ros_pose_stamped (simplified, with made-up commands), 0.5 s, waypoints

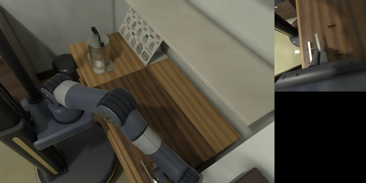R 312 -438 55, -3 52 -85, 100 7 1, 6. Base. Camera 69 -564 907, 35 48 -80, 86 -51 7
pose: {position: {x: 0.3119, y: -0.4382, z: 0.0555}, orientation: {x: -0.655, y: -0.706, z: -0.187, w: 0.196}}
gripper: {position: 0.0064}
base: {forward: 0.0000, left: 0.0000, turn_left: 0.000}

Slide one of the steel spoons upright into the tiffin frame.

pose: {position: {x: 0.3167, y: -0.3424, z: 0.1065}, orientation: {x: -0.462, y: -0.875, z: -0.067, w: 0.125}}
gripper: {position: 0.0000}
